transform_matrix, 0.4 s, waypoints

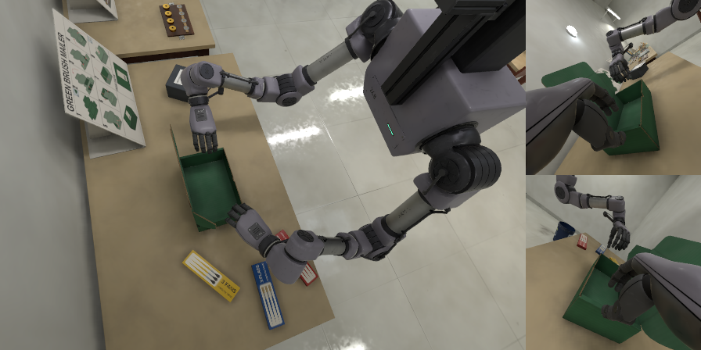R 536 -125 902, -2 34 -94, -3 94 34, 34, tips 15 23 124, 23 71 125, 5 72 125, -13 72 121, -33 72 109. L 480 152 913, 21 -42 -88, -39 79 -47, 39, tips 15 -20 124, 23 -73 125, 5 -74 125, -13 -74 121, -34 -74 109. Base. Camera 598 332 1718, -24 -35 -91, -96 23 17
right matrix: -0.999 -0.033 -0.020 0.536 -0.038 0.941 0.338 -0.125 0.008 0.338 -0.941 0.902; gripper: 0.034; thumb: 0.015 0.023 0.124; index: 0.023 0.071 0.125; middle: 0.005 0.072 0.125; ring: -0.013 0.072 0.121; little: -0.033 0.072 0.109
left matrix: -0.893 -0.395 0.215 0.480 -0.449 0.787 -0.422 0.152 -0.003 -0.473 -0.881 0.913; gripper: 0.039; thumb: 0.015 -0.020 0.124; index: 0.023 -0.073 0.125; middle: 0.005 -0.074 0.125; ring: -0.013 -0.074 0.121; little: -0.034 -0.074 0.109
base: 0.000 0.000 0.000

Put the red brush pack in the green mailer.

right matrix: -0.999 -0.034 -0.022 0.535 -0.039 0.940 0.340 -0.125 0.009 0.341 -0.940 0.902; thumb: 0.015 0.022 0.124; index: 0.023 0.072 0.125; middle: 0.005 0.071 0.125; ring: -0.013 0.071 0.121; little: -0.033 0.071 0.109
left matrix: -0.842 -0.490 0.225 0.469 -0.539 0.748 -0.387 0.162 0.021 -0.447 -0.894 0.909; gripper: 0.051; thumb: 0.015 -0.013 0.124; index: 0.024 -0.081 0.125; middle: 0.005 -0.081 0.125; ring: -0.014 -0.081 0.121; little: -0.035 -0.081 0.109
